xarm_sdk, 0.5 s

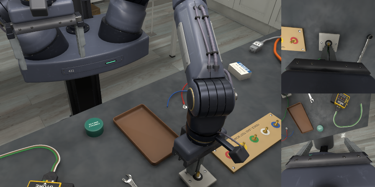R 424 -138 258, 0 0 -100, 0 -100 0, 110. L 651 102 21, 0 0 -100, 17 -98 0, 5. Camera 934 -165 567, -69 31 -65, 40 91 1
right.set_servo_cartesian([423.7, -137.9, 258.3, -180.0, 0.1, 0.0])
right.set_gripper_position(850)
left.set_servo_cartesian([650.6, 101.9, 21.1, 180.0, 0.3, 10.1])
left.set_gripper_position(35)

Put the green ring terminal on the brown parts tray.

right.set_servo_cartesian([423.9, -137.8, 258.2, -180.0, 0.1, 0.0])
left.set_servo_cartesian([650.7, 102.1, 40.2, 180.0, 0.2, 10.1])
left.set_gripper_position(1)
